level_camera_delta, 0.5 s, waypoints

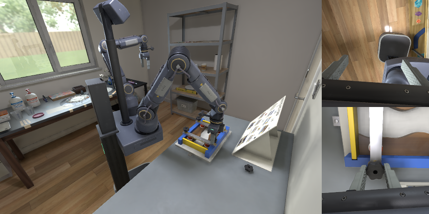R 269 557 661, 0 100 0, 58 0 81, 35. L -151 239 1314, 0 100 0, 52 0 -86, 110. Base. Camera 653, -3 44 90, 100 6 0

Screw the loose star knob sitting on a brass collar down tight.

R500501501500542500466 L500500500500500500500 B500500500
